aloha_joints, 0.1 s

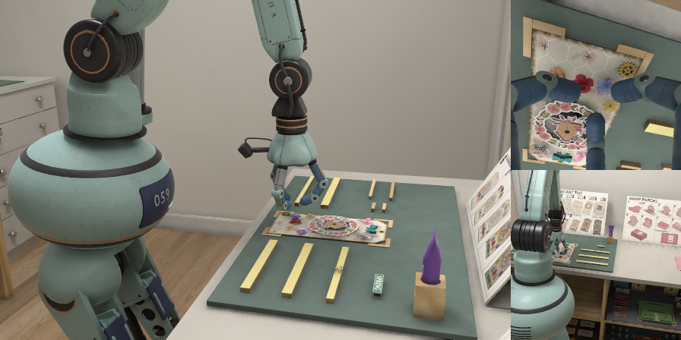R joints -4 31 130 -2 12 -70, 356 24 48, 1 0 -100, 24 97 0, 30, tips 0 -23 133, 20 12 133, -20 11 133. Torso joints 303. Base. Camera 588 -985 446, -28 91 -30, 96 29 -2
[-0.065, 0.545, 2.271, -0.035, 0.215, -1.229, 0.21, 0.000, -0.023, 0.133, 0.020, 0.012, 0.133, -0.020, 0.011, 0.133, 0.303, 0.000, 0.000, 0.000]

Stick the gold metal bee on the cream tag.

[0.042, 0.547, 2.188, 0.004, 0.305, -1.217, 0.21, 0.000, -0.023, 0.133, 0.020, 0.012, 0.133, -0.020, 0.011, 0.133, 0.303, 0.000, 0.000, 0.000]
